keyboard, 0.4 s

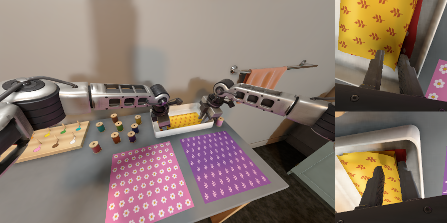R 182 389 450, -18 96 21, 24 25 -94, 22. L -19 388 399, 6 96 26, 24 24 -94, 22. Base. Camera 426, 0 60 80, 100 0 0

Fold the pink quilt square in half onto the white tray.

R> r8 k1 l1 L> r8
